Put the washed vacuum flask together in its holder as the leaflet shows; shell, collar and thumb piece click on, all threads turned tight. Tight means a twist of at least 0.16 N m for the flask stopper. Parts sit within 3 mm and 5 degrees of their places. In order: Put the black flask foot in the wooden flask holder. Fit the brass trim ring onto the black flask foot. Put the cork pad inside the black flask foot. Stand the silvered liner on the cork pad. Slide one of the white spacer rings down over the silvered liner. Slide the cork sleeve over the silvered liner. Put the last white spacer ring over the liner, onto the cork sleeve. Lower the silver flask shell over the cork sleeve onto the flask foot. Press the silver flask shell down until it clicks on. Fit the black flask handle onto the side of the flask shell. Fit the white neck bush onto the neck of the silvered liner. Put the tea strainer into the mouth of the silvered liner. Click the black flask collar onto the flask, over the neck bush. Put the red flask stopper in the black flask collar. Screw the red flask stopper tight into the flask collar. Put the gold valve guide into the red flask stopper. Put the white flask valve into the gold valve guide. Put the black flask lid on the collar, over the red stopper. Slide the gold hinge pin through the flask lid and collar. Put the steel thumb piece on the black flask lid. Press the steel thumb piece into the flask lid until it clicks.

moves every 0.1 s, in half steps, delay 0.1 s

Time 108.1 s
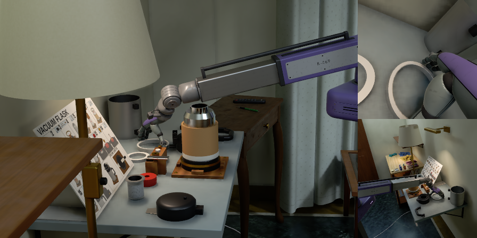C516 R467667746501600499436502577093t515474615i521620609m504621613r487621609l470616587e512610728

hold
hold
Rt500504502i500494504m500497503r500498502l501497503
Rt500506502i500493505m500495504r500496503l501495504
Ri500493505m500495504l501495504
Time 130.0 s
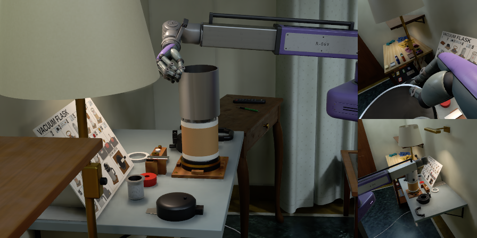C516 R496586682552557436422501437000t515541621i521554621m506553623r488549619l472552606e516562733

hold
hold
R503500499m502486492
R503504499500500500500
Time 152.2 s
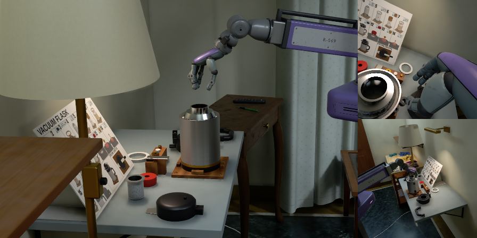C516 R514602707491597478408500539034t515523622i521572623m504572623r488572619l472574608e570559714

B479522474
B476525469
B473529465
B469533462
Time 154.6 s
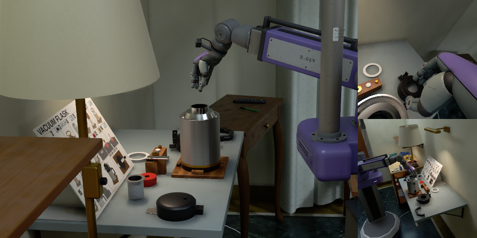C516 R510602707477597492466500594034t515523622i521572623m504572623r488572619l472574608e553559670

B471531463
B473528466
B476525471
B480521475
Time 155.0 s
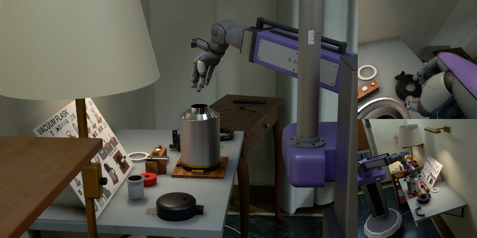C516 R509602707477597494477500597034t515523622i521572623m504572623r488572619l472574608e549559666

B483518479
B487514483
B490510488
B494506493
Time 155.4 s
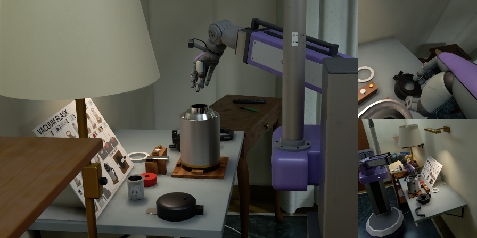C516 R509602707476597496483500599034t515523622i521572623m504572623r488572619l472574608e546559664

hold
hold
hold
Rt500499500i500502500m500499500
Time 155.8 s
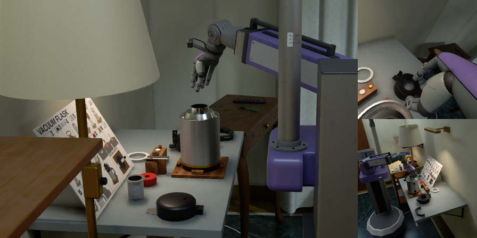C516 R509602707476597496484500599034t515523622i521572623m504572623r488572619l472574608e545559663

Rt500491501i499511500m500490496r500495498l501499500
Rt500480502i497522499m500481487r501482491l503487499
Rt500472500i495527496m501469472r502467476l507468487
Rt500475499i496521496m502474470r503468467l508462471
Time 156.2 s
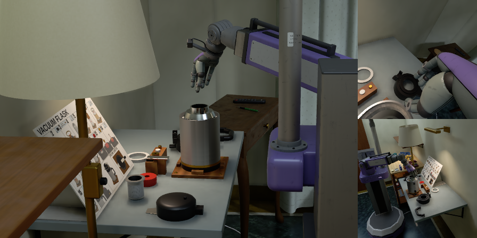C516 R509602707476597496484500599042t515515623i520582623m504563619r488566617l473571608e545559663

Rr503478472l506473469
Rm501494489r501491485l503488476
Rm500498495l502498490
Rr500498494l502499493
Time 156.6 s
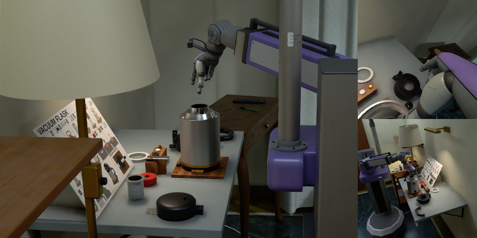C516 R509602707476597496484500599064t515491623i516602619m506537589r491533584l480533578e545559663

R509506508502508501500t500504500i499497501l501500496
R517516522503520502500t500507500i499493502r501499495
R525528535503534502500t500510500i499491503
R532536546505542503500t500510500i500490503
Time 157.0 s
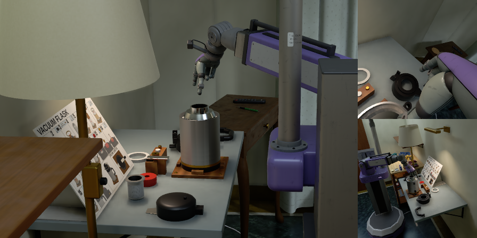C516 R511605711475597499493499600057t515495622i515598620m506536587r491532579l482532571e544562664

R536542551505548503500t500510499i500489502
R537542554505550503500t500510500i500489502
R537544554507550504500t500510500i500489501
R538544555507552504500t500508500i500489500
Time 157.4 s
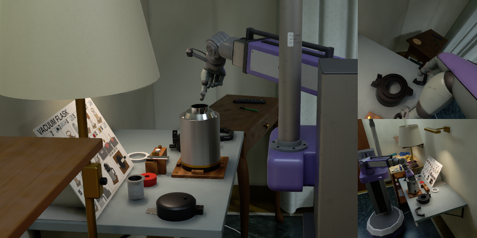C516 R517612720474596509522497597041t515506622i515587622m506536587r491532579l482532570e543568668

R538544555507552504500t500507500i500489500
R537544557505552503500t500505500i500493500
R536544556506550502500t500505500i500495500
R536542556506552502500t500506500i500497500
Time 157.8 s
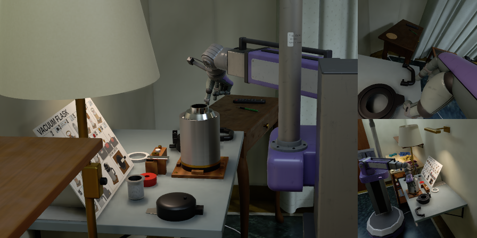C516 R524622732476595521555495583025t515515622i515574623m506536587r491532579l482532570e539577676

R536544556505552503500t500508500
R536544556507552504500t501504499i501493499m500500499r500499498l501500499
R536544556507552504500t500497500i499500500m501500500r500500499l501500500
R536544556505552503500t500498500i499500500
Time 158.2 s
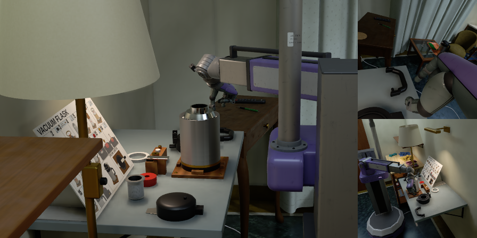C516 R531631744484593532581494558016t515522622i516571623m506536586r491531578l482532570e534585688

R534544555505550503500t500502500m500500501l500500501
R532544554505550503500t501512498i501492499m500500499r500499498l500500499
R529548547505550503500t502523494i503480496m500498496r500499496l501499497
R525550539505548503500t500501500i500501500m499500500r499500500l500500501
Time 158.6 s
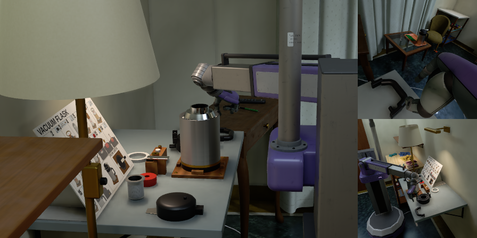C516 R538640756494592540597495525014t515523622i515569623m506536587r492531578l482532570e529594705

R516556527505546503500i499508501m500500501r500500501
R508558514503544502500
R503554507502534501500
R503546507502520501500
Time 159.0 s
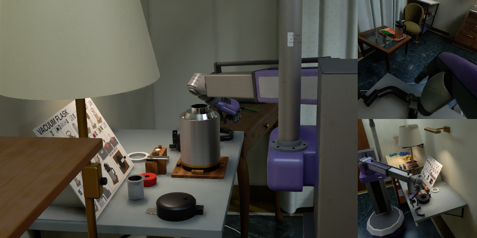C516 R542652762506590543600497492011t515526622i515569623m506536586r491531578l482532570e525605718

R504530505502510501500
hold
hold
hold
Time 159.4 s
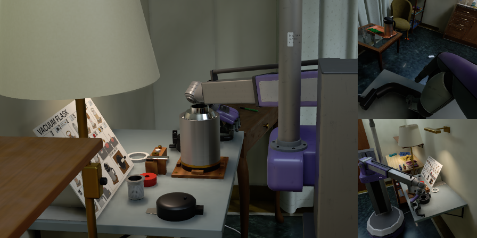C516 R543659764510590543598497482014t515524622i515570623m507536586r492531578l482532570e523611723

hold
hold
R498496499
hold
hold
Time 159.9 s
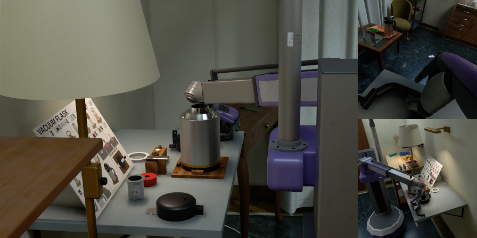C516 R542659764510590543598497482014t515524622i515570623m507536586r492531578l482532570e523611723

hold
R503508502
R506520506499498502500
R505524508
R505520508
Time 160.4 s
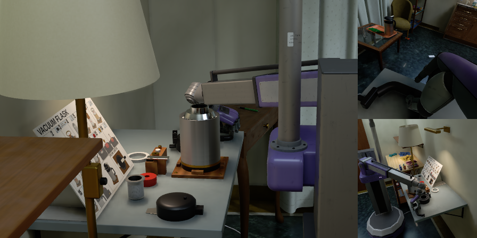C516 R543662765509590543599498483014t515524622i515570623m507536586r492531578l482532570e523614724

R505516508
R505514508
R502508504
hold
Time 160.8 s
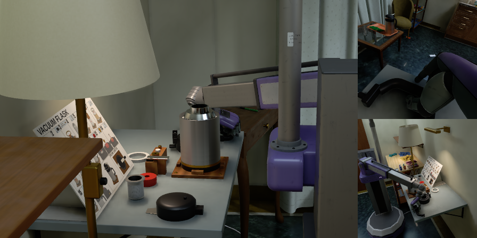C516 R543665766509590542599498483014t515524622i515570623m507536586r492531578l482532570e524616725

hold
Rt500501500i500499500
Rt500505500i500496500
hold
Ri500496500
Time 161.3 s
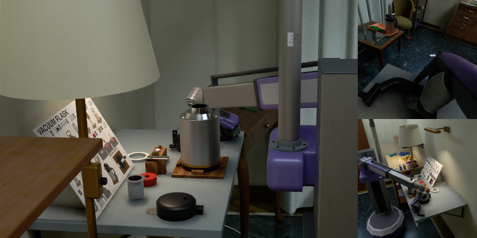C516 R543666766509590543599498483010t515527622i515568623m507536586r492531578l482532570e524616725

Rt500504500i501495499
Ri501495499
Rt499504500i500497499
Rt500502499i500501500
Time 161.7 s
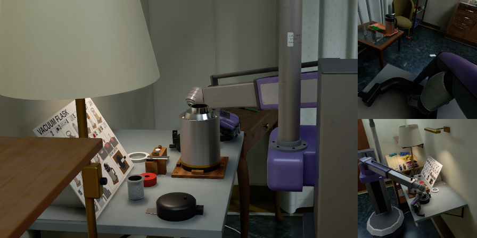C516 R543666766509590543599498483005t516530622i516564622m507536586r492531578l482532570e524616725

Rt500507498i500496500m500499498r500500497l501500498
Rt501511496i501490498m500498496r500499496l502499496
Rt501511496i502488497m500498496r500499496
Rt501511496i502487497m500498496r500499496l502499496
